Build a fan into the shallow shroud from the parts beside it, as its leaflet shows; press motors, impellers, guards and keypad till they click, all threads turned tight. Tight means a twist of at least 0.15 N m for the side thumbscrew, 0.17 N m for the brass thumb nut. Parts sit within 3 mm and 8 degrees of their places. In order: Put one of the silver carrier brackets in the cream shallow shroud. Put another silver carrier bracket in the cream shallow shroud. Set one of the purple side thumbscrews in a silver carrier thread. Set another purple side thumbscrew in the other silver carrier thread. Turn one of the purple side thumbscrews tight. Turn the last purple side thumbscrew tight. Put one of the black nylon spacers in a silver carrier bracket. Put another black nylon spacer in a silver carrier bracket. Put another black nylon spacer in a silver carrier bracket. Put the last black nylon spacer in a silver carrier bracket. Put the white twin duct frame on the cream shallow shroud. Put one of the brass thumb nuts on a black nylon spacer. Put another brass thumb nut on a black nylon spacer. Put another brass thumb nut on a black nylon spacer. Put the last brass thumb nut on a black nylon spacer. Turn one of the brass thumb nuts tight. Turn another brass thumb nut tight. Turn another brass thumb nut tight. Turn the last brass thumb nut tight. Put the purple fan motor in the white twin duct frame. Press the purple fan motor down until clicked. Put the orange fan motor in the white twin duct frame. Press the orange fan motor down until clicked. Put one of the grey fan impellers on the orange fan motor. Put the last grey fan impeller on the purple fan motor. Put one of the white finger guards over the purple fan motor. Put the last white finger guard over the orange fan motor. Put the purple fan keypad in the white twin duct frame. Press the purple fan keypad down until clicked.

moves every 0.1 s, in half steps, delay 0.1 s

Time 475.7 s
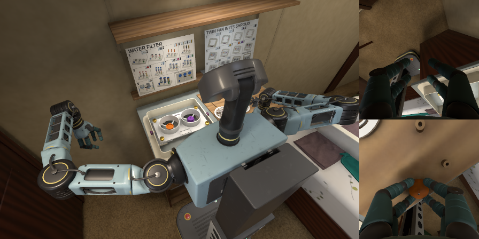C546 R607703428500600499596500471015t519484630i519515630m481515630r481485630e649624368 L386667374517599499508500600032t519524631i519476631m481476631r481524631e406618304

R442428499502490501500e499512516
R404426498500484500500
R375432498500478500500
R356446498498474499500
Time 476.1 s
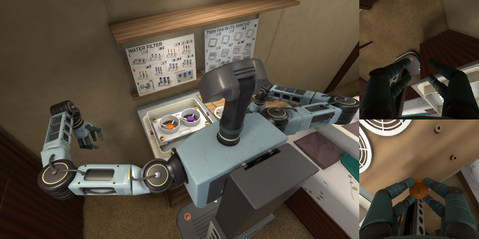C546 R597692428500600500597500477015t519484630i519515630m481515630r481485630e649626371 L386667374517599499508500600032t519524631i519476631m481476631r481524631e406618304

R346458497500472500500
R342466496499472502500
R341472494499472502500
R341476494499472502500
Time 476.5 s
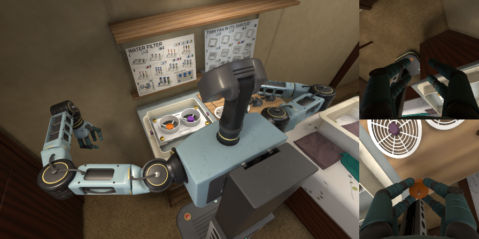C546 R571685427501600500600499493015t519484630i519515630m481515630r481485630e642627392 L386667374517599499509500600032t519524631i519476631m481476631r481524631e406618304

R339480495499470502500
R340482498499470502500e366498618
R338484497499470502500
R339488495501470502500
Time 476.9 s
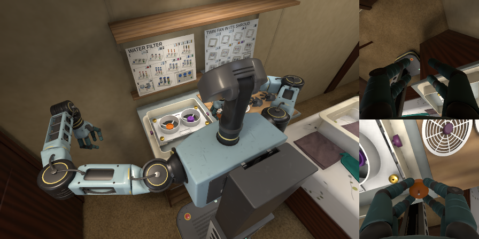C546 R544682427501600500599499510015t519484630i519515630m481515630r481485630e622628415 L386667374517599499508500600032t519524631i519476631m481476631r481524631e407618304

R339490495501470502500
R338494497501470502500
R340496498501472502500
R340498498501472504500
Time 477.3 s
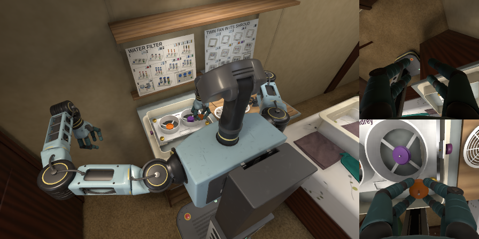C546 R517680426502600500596499527015t519484630i519515630m481515630r481485630e596628427 L386667374517599499508500600032t519524631i519476631m481476631r481524631e407619304

R340500498501472504500
R344504497501472504500
R354508498501474502500
R375514498501478502500
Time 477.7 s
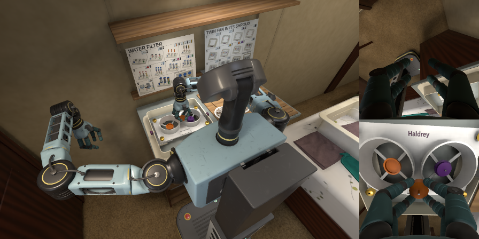C546 R490680425501600499590499543015t519484630i519515630m481515630r481485630e569628427 L386667374517599499508500600032t519524631i519476631m481476631r481524631e407619304

R402522500501482502500
R435536501
R466552502503494505500
R489552503
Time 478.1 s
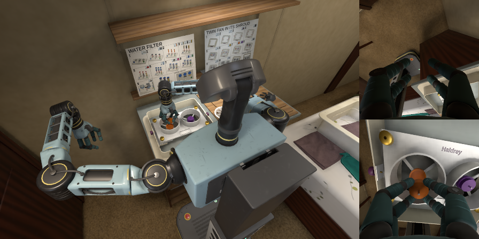C546 R473685424502600499586499551015t519484630i519515630m481515630r481485630e550629421 L386667374517599499508500600032t519524631i519476631m481476631r481524631e407619304

R501536502
hold
hold
hold
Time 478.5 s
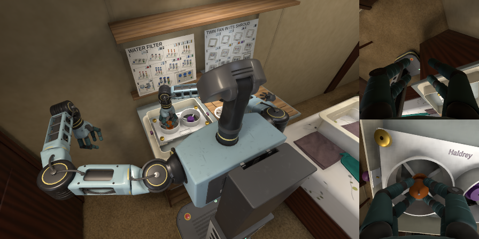C546 R472691425500600500585500552015t519484630i519515630m481515630r481485630e549632420 L386667374517599499509500600032t519524631i519476631m481476631r481524631e407619304

R502498499
hold
hold
hold
R504496499
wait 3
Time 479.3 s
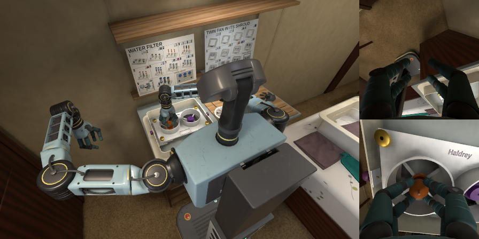C546 R472690425500600500585500552015t519484630i519515630m481515630r481485630e549632420 L386667374517598499508500600032t519524631i519476631m481476631r481524631e407619304

R504510499498500499500
R506520500
R506526500499500498500
R504522499
R502514499
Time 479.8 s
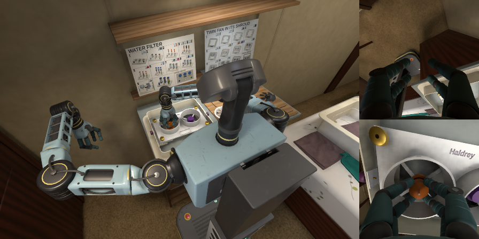C546 R473693425500600499585500552015t519484630i519515630m481515630r481485630e549633420 L386667374517598499508500600032t519524631i519476631m481476631r481524631e407619304

hold
hold
Rt499512495i501480490m501481491r501522489
Ri501480490m501481491r501522489
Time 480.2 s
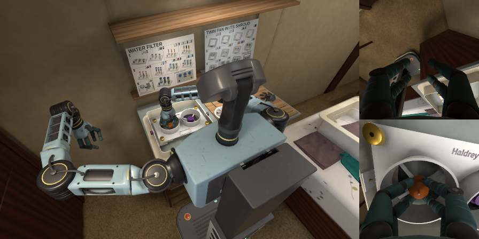C546 R473695425501600499585499552015t519484630i519515630m481515630r481485630e549634420 L386667374517598499508500600032t519524631i519476631m481476631r481524631e407619304

Ri501480490m501481491r501521489
R502498499500502500500t500506498i501489496m501490496r501511496
R502498499500504500500t501500500i500500501m500499500r500499500
Rt500498500i500502500m500502500r500498500
R502500499499500502500t500496500i500504500m500504500r500496500
Rt499494500i500507499m500507500r500493500
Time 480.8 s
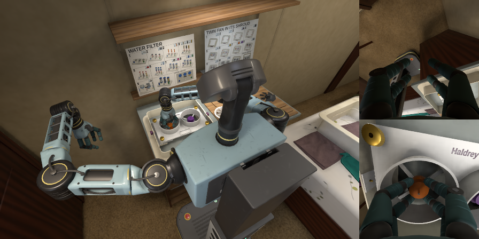C546 R473695425501600499586499551018t520482630i519517631m481516630r481483630e549634420 L386667374517598499508500600032t519524631i519476631m481476631r481524631e407619304

R502498499500500500500t499492501i500508500m500508501r500492500
Rt499496501i500506501r500494501
R502498499500500500500i500503501r500498501
R502494499502498501500
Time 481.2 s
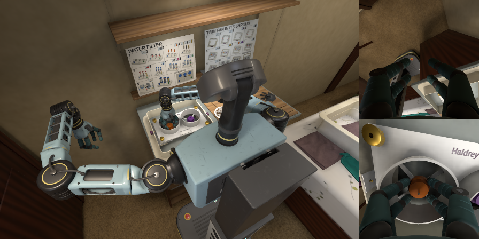C546 R473695425501600499586500551033t518475631i519524630m481523631r481476631e549634420 L386667374517599499508500600032t519524631i519476631m481476631r481524631e407619304

R502486499
R502480499500498500500t500511500i500488500m500488500r500512500
R502480499t500512500r500513500
R502486499t500512500i500488500m500488500r500512500
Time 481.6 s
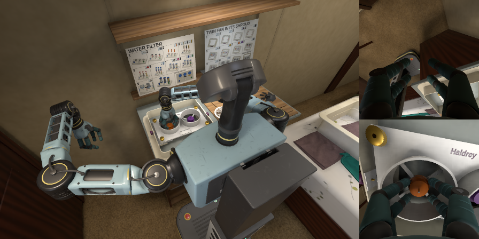C546 R473693425501600500586499551029t518478631i519523631m481523631r481477632e549633420 L386667374517598499508500600032t519524631i519476631m481476631r481524631e407619304

R502492499500504500500t500503499i500494498m500495498r500506498
Rt500509496i500485494m500485494r500516493
R502498499500500500500t500504499i500494498m500494498r500507498
Rt500510496i500486494m500486494r500515493
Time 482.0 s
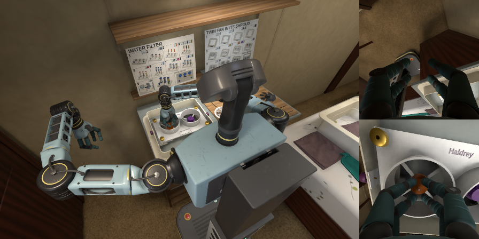C546 R473692425501600499586500550005t518489630i519510629m481510629r481491630e549633420 L386667374517598499508500600032t519524631i519476631m481476631r481524631e407619304

R502502499t500514493i500480489m500479488r500521488
R504506499t500498501i500502501m500501501r500499501
R504512499
R504514499t500496502i500504502m500503501r500496501
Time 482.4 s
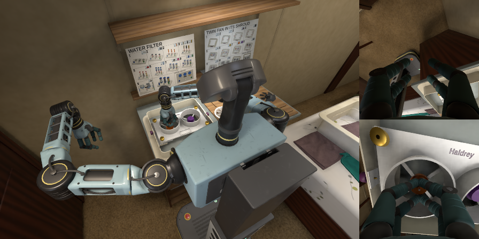C546 R473692425501600499586500551000t518493629i519505628m481506629r481495629e549633420 L386667374517598499508500600032t519524631i519476631m481476631r481524631e407619304

R502516499i500505503m500504502r500495502
R502520499t500497502i500504502
R502526501500498500500t500500501i500498500m500498500r500502500
R502528501t500505498i500491496m500490496r500510496
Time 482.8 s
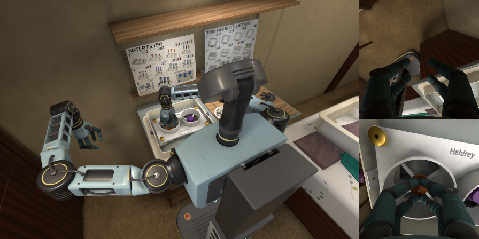C546 R473693425501600500586500551000t518492629i519507629m481508629r481493629e549633420 L386667373517599499508500600032t519524631i519476631m481476631r481524631e407618304

Rt500509495i500485492m500484492r500516492
Rt500507497i500487494m500486494r500513494
Ri500489495
Rt500509496i500485492m500483492r500516492
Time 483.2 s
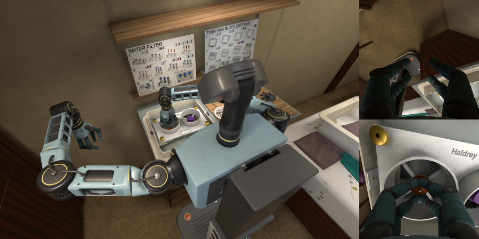C546 R472693425500600500585500552000t518494628i519505628m481506628r481495628e548634420 L386667373517599499508500600032t519524631i519476631m481476631r481524631e407618304

Rt500510496i500484492m500483491r500517491
R506520502
R506500502t500509496i500485492
R506474502m500484492r500516492
R513450504500504500500t500503499i500493496m500492496r500508496
R525432506500506500500t500492502i500508501m500506501r500493501
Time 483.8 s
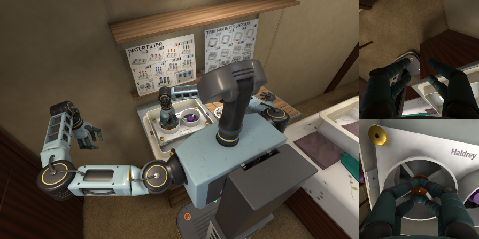C546 R473693425501600499585500552000t518494628i519504628m481506628r481495629e549633420 L385667374517598499508500600032t519524631i519476631m481476631r481524631e407619304

R560438516500518500500t500484502i500518503m500516502r500483502
R593454530499530502500t500485502i500518503m500517502r500483502
R626472546498542501500
R646484555497550503500
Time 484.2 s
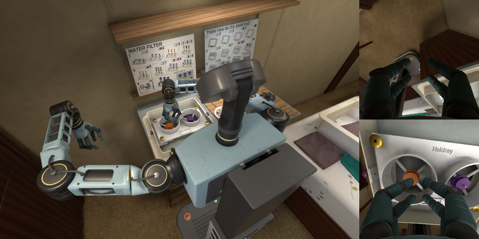C546 R480683428500600500589500545021t518480631i519517630m481517630r481483630e557629424 L386667373517598499508500600032t519524631i519476631m481476631r481524631e407619304

R656490558496554501500
R659494556496556501500
R659498554496556501500
R661502555496556501500e642496478
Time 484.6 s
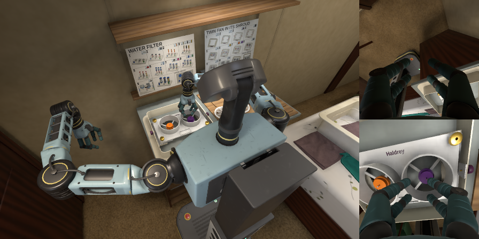C546 R504680437497600498599503516030t518477631i519523631m481524631r481477631e582629428 L386667374517598499508500600032t519524631i519476631m481476631r481524631e407619304

R660504557496554501500
R660506559494554500500
R660508557494554498500
R660508557494552498500
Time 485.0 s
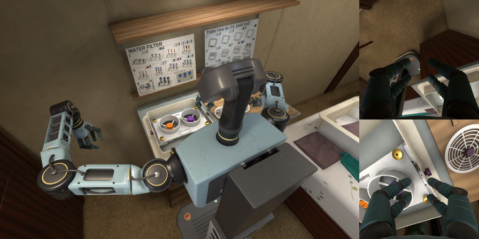C546 R531681447495600497599504485030t518477631i519523631m481524631r481477631e606628424 L386667374517598499508500600032t519524631i519476631m481476631r481524631e407618304

R660508557496552499500
R660510557496550499500
R660512557496550499500
R660514557496548499500
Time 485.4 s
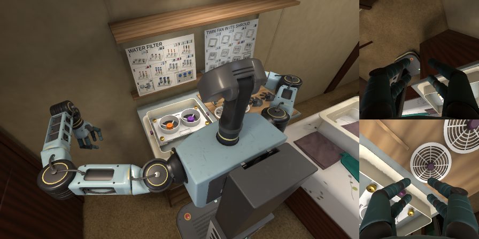C546 R557682457494600496590504456030t518477631i519523631m481524631r481477631e623629415 L386667374517598499508500600032t519524631i519476631m481476631r481524631e407618304

R659514556496546499500
R659516556496542499500
R657516556496540499500
R655518555496538499500
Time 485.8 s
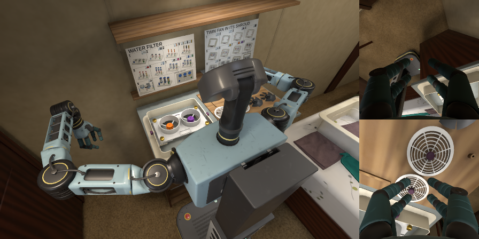C546 R583684467492600495574502433030t518477631i519523631m481524631r481477631e631629407 L386667374517599499508500600032t519524631i519476631m481476631r481524631e406618304

R647520553496532499500
R636520547499524498500
R613518540501516498500
R589516531501510498500
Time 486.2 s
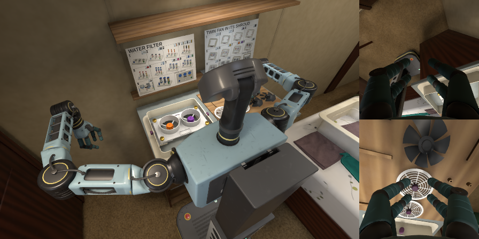C546 R611688478491599493559500419030t518477631i519523631m481524631r481477631e631630407 L386667374517599499508500600032t519524631i519476631m481476631r481524631e407618304

R555510519
hold
hold
hold
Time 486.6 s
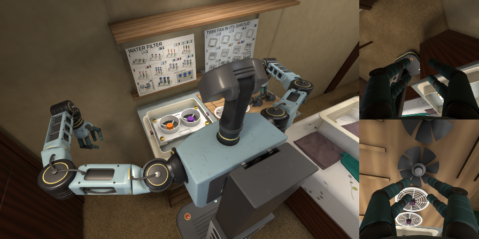C546 R620690481490599493556500417030t518477631i519523631m481524631r481477631e630630408 L386667374517599499508500600032t519524631i519476631m481476631r481524631e407618304

hold
hold
hold
R499500498
hold
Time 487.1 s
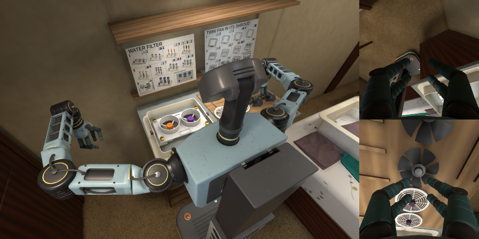C546 R620690481491599494556500417030t518477631i519523631m481524631r481477631e630630408 L386667374517599499508500600032t519524631i519476631m481476631r481524631e407618304

hold
R499498498
Re499494504
hold
hold
